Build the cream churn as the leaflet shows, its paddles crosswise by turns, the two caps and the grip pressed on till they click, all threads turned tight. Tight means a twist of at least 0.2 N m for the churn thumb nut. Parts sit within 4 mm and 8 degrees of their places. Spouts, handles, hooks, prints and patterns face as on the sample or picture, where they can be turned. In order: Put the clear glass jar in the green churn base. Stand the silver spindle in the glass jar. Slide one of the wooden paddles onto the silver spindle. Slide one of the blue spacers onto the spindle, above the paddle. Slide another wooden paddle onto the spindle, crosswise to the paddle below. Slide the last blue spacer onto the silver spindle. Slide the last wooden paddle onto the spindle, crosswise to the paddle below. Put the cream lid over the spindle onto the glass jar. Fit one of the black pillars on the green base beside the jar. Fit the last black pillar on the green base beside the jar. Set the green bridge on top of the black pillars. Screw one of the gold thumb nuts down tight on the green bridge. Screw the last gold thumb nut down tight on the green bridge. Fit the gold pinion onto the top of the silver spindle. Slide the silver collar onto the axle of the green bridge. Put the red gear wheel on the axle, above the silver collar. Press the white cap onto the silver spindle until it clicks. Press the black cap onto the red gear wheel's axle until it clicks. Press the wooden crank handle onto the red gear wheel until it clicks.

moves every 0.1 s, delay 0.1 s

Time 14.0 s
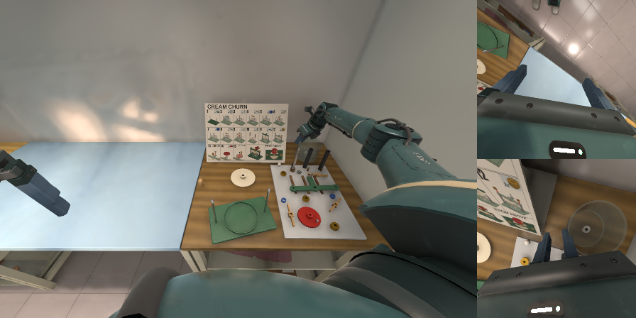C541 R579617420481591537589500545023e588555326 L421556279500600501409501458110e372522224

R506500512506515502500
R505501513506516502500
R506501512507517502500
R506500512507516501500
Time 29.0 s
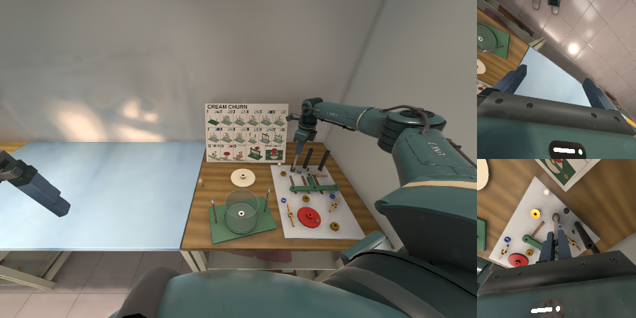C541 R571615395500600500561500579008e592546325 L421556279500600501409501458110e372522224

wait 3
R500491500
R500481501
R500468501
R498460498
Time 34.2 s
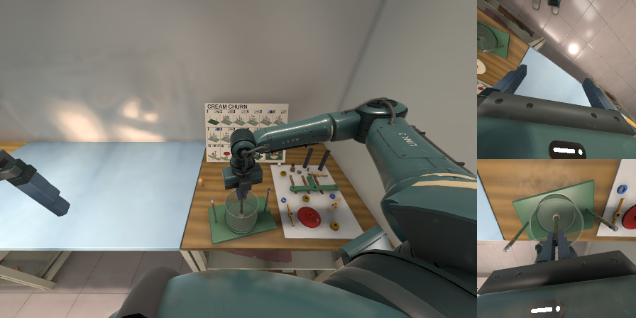C541 R504612332501600500597500523007e577543332 L421556279500600501409501458110e373522224

R500500500500500500509
hold
hold
hold
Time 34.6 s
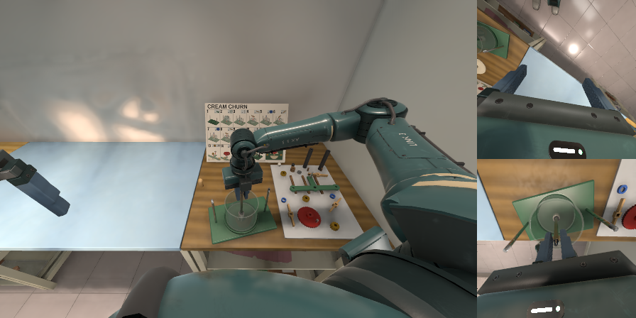C541 R504612332501600500597500523016e577543332 L421556279500600501409501458110e373522224

hold
hold
hold
hold
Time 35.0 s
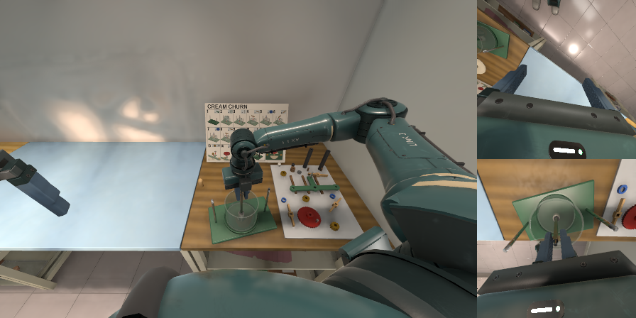C541 R504612332501600500597500523016e577543332 L421556279500600501409501458110e373522224

R500493500
R500484500
R500473500
R500468500
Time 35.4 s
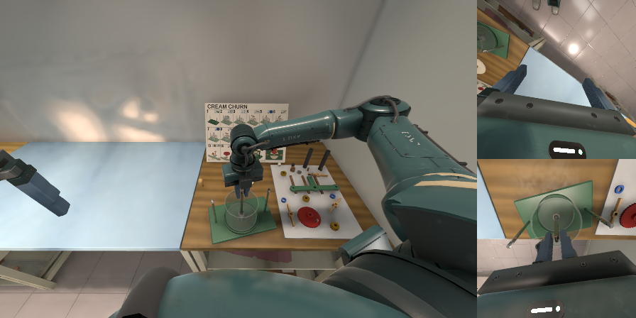C541 R504609332500600500597500523016e578542332 L421556279500600501409501458110e373522224

R500471500
R500479501
R500489501
R500496500
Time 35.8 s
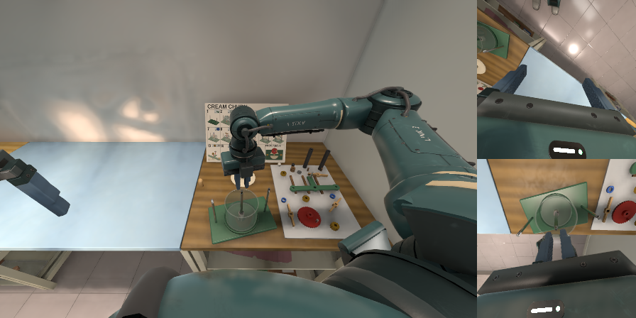C541 R504597332500600500597500523016e579538331 L421556279500600501409501458110e373522224

hold
hold
hold
hold
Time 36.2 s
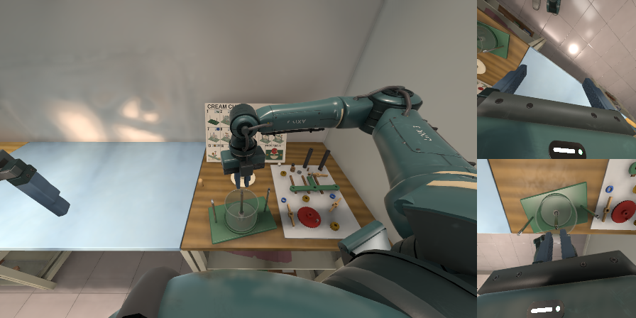C541 R504597332500600500597500523016e579537331 L421556279500600501409501458110e373522224

hold
B500501499
B502505490
B505513475
B508520461
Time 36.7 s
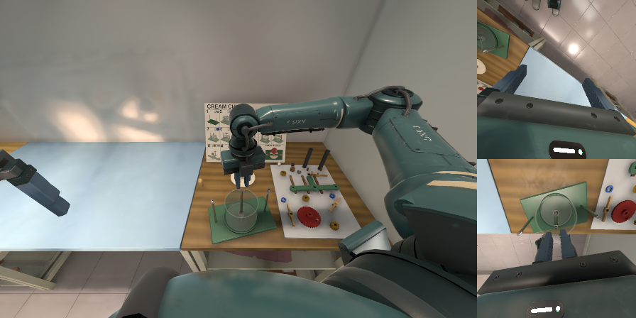C541 R504597332500600500597500523016e578537331 L421556279500600501409501458110e372522224

B509523457
B508519464
B504511480
hold
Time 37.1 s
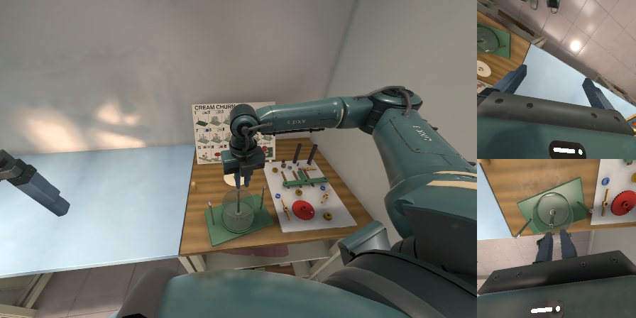C541 R504597332500600500597500523016e579537331 L421556279501600501409501458110e373522224

hold
hold
hold
hold
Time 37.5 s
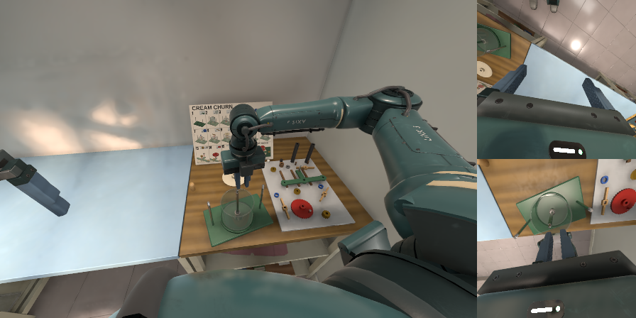C541 R504597332500600500597500523016e578537331 L421556279500600501409501458110e372522224

hold
hold
R500499500 L500502500
Re500504500 L500507500e500507500
Re500507500 L500512500e500512500
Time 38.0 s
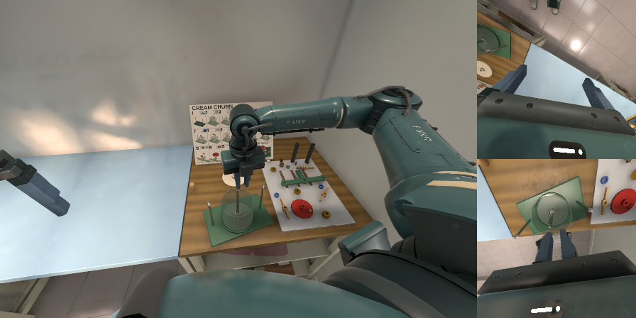C541 R504597332500600499597500523016e579537331 L421556279500600501409501458110e372522224

Re500509499 L500514500e500515500
R500500501e500508499 L500513500e500514500
Re500507500 L500511500e500512500
R500500500 L500506500
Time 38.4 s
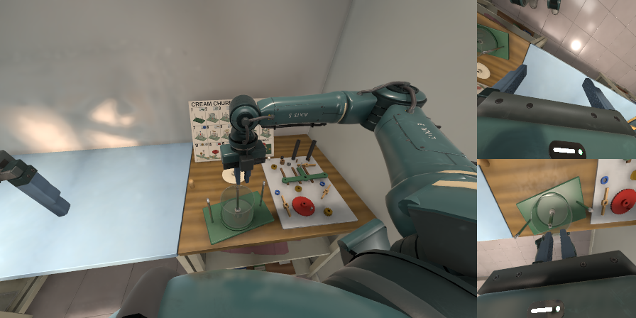C541 R504591332500600500597500523016e579535331 L421556279500600501409501458110e373522224

hold
hold
hold
hold
R501493501500497500509
